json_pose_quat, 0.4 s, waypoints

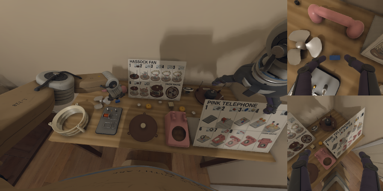R 323 -271 1220, 37 -37 -85, -71 -71 0, 126, tips 0 -74 146, 0 74 147. L 556 253 856, 43 23 -87, 48 -88 0, 48, tips 0 33 146, 0 -32 147. Base. Camera 94 7 1461, 64 6 -77, 9 -100 0
{"right": {"position": [0.323, -0.271, 1.220], "rotation": [0.104, 0.888, -0.368, 0.254], "gripper": 0.126, "thumb": [0.000, -0.074, 0.146], "index": [0.000, 0.074, 0.147]}, "left": {"position": [0.556, 0.253, 0.856], "rotation": [0.063, -0.938, -0.239, -0.243], "gripper": 0.048, "thumb": [0.000, 0.033, 0.146], "index": [0.000, -0.032, 0.147]}, "base": [0.000, 0.000, 0.000]}

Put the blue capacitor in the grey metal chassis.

{"left": {"position": [0.557, 0.256, 0.833], "rotation": [0.062, -0.940, -0.233, -0.242], "gripper": 0.049, "index": [0.000, -0.033, 0.147]}}
